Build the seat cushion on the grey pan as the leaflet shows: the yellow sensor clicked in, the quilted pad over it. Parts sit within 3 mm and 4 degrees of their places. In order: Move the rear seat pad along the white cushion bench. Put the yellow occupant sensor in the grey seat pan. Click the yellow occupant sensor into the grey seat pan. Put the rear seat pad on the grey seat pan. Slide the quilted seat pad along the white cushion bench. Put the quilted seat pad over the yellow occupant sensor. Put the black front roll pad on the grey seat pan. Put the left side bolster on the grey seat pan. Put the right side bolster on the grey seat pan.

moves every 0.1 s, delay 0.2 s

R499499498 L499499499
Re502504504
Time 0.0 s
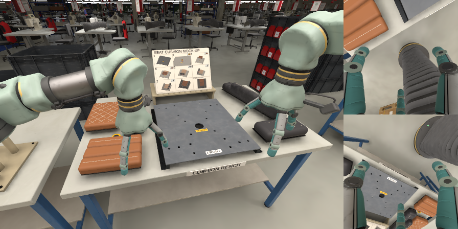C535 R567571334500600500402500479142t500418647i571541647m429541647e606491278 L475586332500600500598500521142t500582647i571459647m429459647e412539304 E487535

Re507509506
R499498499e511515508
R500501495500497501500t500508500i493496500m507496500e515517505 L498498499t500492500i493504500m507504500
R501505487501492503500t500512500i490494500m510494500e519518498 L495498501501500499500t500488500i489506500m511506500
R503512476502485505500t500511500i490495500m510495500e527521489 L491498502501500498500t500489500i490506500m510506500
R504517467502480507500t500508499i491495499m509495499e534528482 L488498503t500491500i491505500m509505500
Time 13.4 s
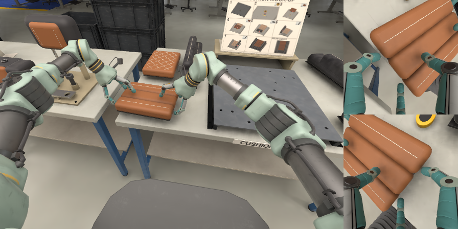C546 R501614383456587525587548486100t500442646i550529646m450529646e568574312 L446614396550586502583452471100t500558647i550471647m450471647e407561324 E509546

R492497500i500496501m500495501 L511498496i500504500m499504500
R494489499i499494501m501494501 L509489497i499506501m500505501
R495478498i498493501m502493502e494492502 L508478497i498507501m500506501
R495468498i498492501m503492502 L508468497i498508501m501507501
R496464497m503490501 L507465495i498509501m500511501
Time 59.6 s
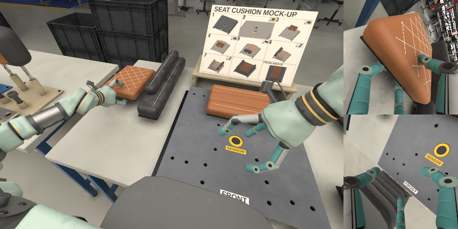C546 R544581304455588514584547474099t500442646i550529647m450528647e629554267 L436619400528551581517414548052t500550646i519482643m481482643e376582296 E517546

L485499455
L488499461t500491500i506503501m494503501e482483474
L491499467499501500500t500493500i506502501m495502501e488497474
L491499468t500494500i506502501m494501501e490506470
L489499467t500495500i505501501e490506468
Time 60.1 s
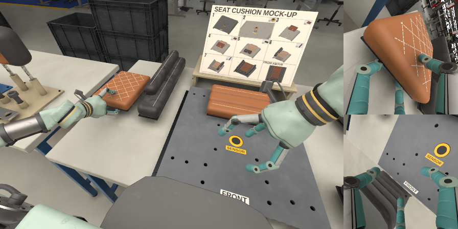C546 R544581304455588515584547474099t500442646i550529647m450528647e629554268 L430619384529552580518415549061t500551647i526480645m475480646e367574285 E517546

L488498465499501501500t500494499i505502500m495503500e491506466
L488498464t500492499i501504499m499505499e492510462
L486498458499501500500t500490499i498506499m502506499e495518451
L483499451e499525439
L480499445500501500500e503527429
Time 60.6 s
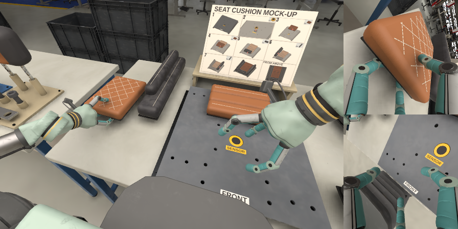C546 R544580304455588515584547474099t500442646i550529647m450528647e629554268 L425619369530552580519415549065t500550647i529479646m472480646e363579268 E517546

L479498443e508525426
L480498443e513521426
L480498444499502500500e516514429
L480499450499506500500e512498439
L479500459499510501500e506485453
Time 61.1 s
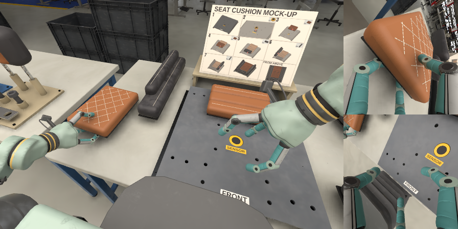C546 R544580305455588515584547474099t500442646i550529647m450528647e629554268 L416619346531552579519415548064t500550647i529480646m472480646e367589235 E517546

L480500471499513501500e499477472
L482499482499514501500e496480486
L485499489499514500500e496488496
L487499492500514500500e500501500
L488499492499513500500e501505503
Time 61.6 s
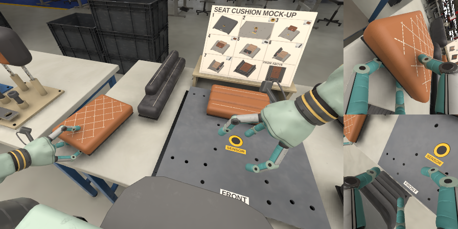C546 R544581305455588514584547474099t500442646i550529647m450528647e629555268 L408620333544552573527415545064t500550647i528480646m472480646e368583222 E517546

L490498493500512501500e501505504
L494497495499509501500e498501505
Le498499505
hold
hold
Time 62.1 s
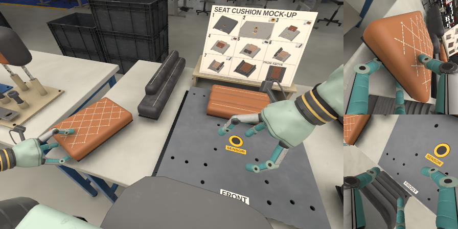C546 R544581305455588515584547474099t500442646i550529647m450528647e629554268 L404620331555552566533415540064t500550647i528480646m472480646e369585222 E517546

hold
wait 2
L497499501500504501500e498502508
L494499504500509501500e498508515
L491499507500513501500e497510524
L491499508499516500500e495508530
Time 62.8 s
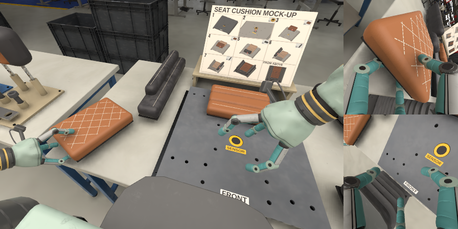C546 R544581305455588515584547474099t500442646i550529647m450528647e629555268 L404620331556552564534415539064t500550647i528480646m472480646e369587224 E517546

L491499509499517501500
L492498509499517501500
L492498510500517501500
L493498511500517501500
L494498511500517501500
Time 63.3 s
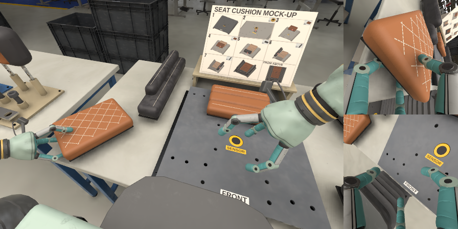C546 R544581305455588515584547474099t500442646i550529647m450528647e629555268 L401620335569552550542415530064t500550647i528479646m472480646e366587237 E517546

L494498511499517501500
L495498511499517501500
L496498511500517501500
L497498510500517502500
L498498509500517502500
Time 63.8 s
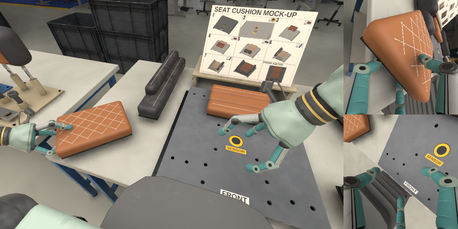C546 R544581305455588515584547474099t500442646i550529647m450528647e629555268 L398620339580552531548414519064t500550647i528480646m472480646e362580254 E517546

L499498508500517502500
L500498508500517501500
L501498507500515501500
L502498505500513501500
L502498503500512502500e506482532
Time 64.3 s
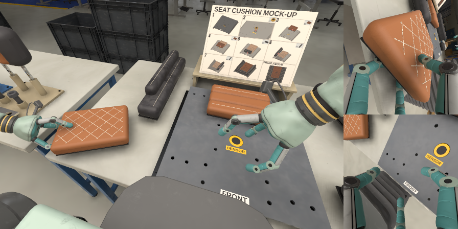C546 R544581304455588515584547474099t500442646i550529647m450528647e629554268 L398620343585552511551414506064t500550647i528480646m472480646e362569272 E517546

L504498502500511502500
L507498501500511502500
L511498500500512501500
L523499498500514501500
L535498496501515501500
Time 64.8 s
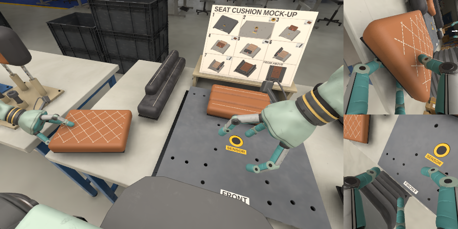C546 R544581304455588515584547474099t500442646i550529647m450528647e629554267 L399620345585552496552415498064t500550647i528479646m472480646e365567282 E517546

L546498493501515501500
L550498491500515501500
L546498492500513501500
L538499493500510501500
L524498495501506501500
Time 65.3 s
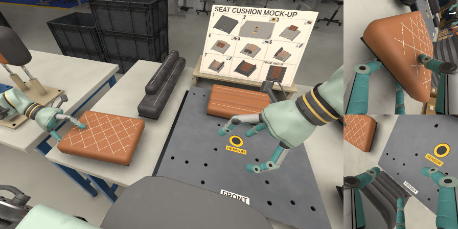C546 R544581304455588515584547474099t500442646i550529647m450528647e629554267 L415620343583552478550415486064t500550647i528480646m472480646e368574287 E517546

hold
L503498498
hold
hold
hold
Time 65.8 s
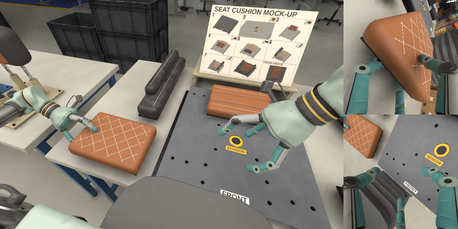C546 R544581304455588515584547474099t500442646i550529647m450528647e629554268 L422620341581552472549415483064t500550647i528480646m472480646e369576288 E517546

hold
L500499498
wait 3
L501499499t500492500i501503500m500503500
Lt500498500i508499501m492499501
Lt500505500i518494501m482493501
Lt500507500i521492500m479491500
Lt500507500i518493499m481492499
Li513495499m487495498
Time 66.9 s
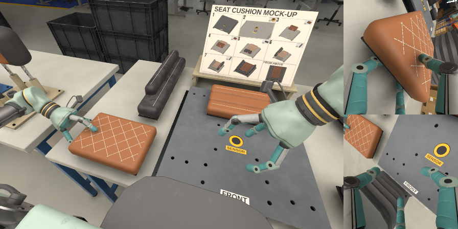C546 R544581304455588514584547474099t500442646i550529647m450528647e629554267 L422620341581552472549415483087t500555647i542474647m458474647e370576288 E517546

Lt500501500i505498500m496498500
Li500500501m501500500
Li497501500
Lm502501500
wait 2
R491501501 L492498501
R480504504 L484498503
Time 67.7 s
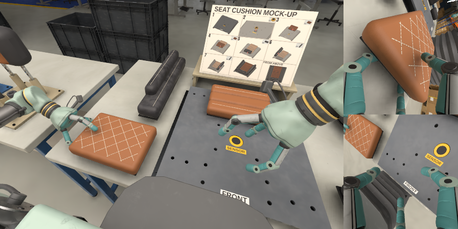C546 R544581304455588515584547474099t500442646i550529647m450528647e629554268 L422620341580553473550415482101t500558647i550471646m449471646e369576288 E517546

R466507508 L478497506
R457509511500501500500 L478494506
R450511513 L484483504
R447512514500501500500 L491469501
R445513514 L498455499
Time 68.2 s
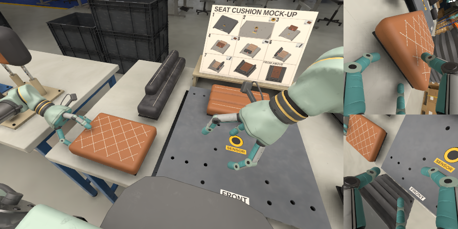C546 R530584308455588514584547473099t500442646i550529647m450528647e619556280 L415618344580553473550415482100t500558647i550471646m449471646e370575290 E517546

R444512514 L501448498501500502500
R443512514500501500500 L504452497503500509500
R443512514 L506461497505500516500
R444512514 L509474496507500522500
R445512514 L509485496508500524500
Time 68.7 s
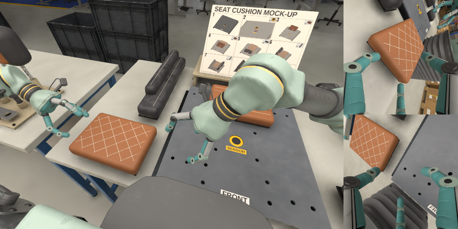C546 R505590315456589514584546472099t500442646i550529647m450528647e598558297 L415600344575560474557420480100t500558647i550471646m449471646e367563288 E517546

R448512513501501501500 L509491496509500524500
R452511512e453509515 L509494496508500522500
R460508510e460508511 L507494497507500518500e501501503
R470505507e469506508 L506495497505500514500e503508504
R483503504 Le503509506
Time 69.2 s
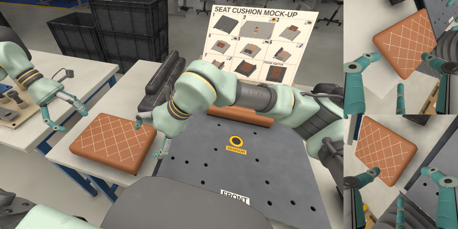C546 R483596321456588515584547471099t500442646i550529647m450528647e577561305 L417597343551585483580447472100t500558647i550471646m449471646e366556287 E517546

hold
R499499499
L501499497500500500500
hold
hold
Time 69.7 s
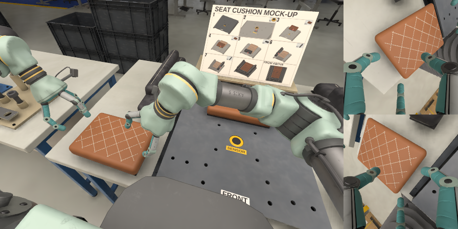C546 R479596323455588515584547471099t500442646i550529647m450528647e573561306 L418596343545588485583453471100t500558647i550471646m449471646e366557288 E517546

hold
hold
hold
L501499497
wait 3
R500509499 L501509498
R500519498500501499500 L501520498
R500531498 L501531498
